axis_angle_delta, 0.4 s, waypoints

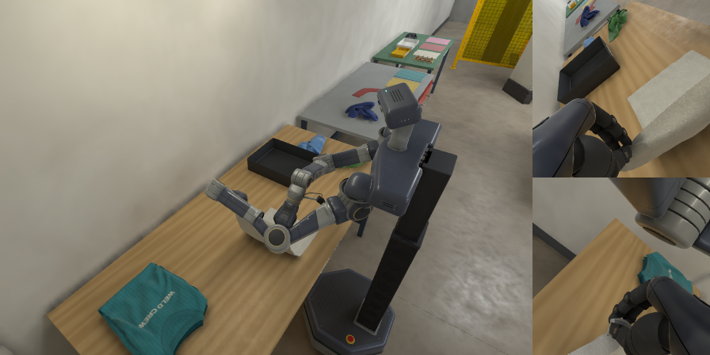R 292 312 1037, 0 2 -100, 0 100 2, 0, tips 19 46 122, 25 56 125, 6 54 124, -10 43 56, -22 42 51. L 534 312 1024, 0 1 -100, 1 100 1, 0, tips 17 -45 122, 21 -57 126, 4 -53 124, -10 -43 56, -22 -42 51. Base. Camera -78 1001 1987, 43 -63 -64, -83 -56 0

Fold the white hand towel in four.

right position: -0.3 -5.0 -2.7; rotation: 0.99 0.07 0.11 3.7; thumb: 0.2 3.0 -1.8; index: -0.5 -2.0 -1.0; middle: -0.1 -1.6 -0.9; ring: 0.0 0.0 0.0; little: 0.0 0.0 0.0
left position: -0.2 -4.5 -2.5; rotation: 0.93 0.13 0.34 1.4; thumb: 0.3 -2.9 -1.7; index: -0.2 2.1 -0.9; middle: 0.0 1.5 -0.9; ring: 0.0 0.0 0.0; little: 0.0 0.0 0.0
base: 0.0 0.0 0.0
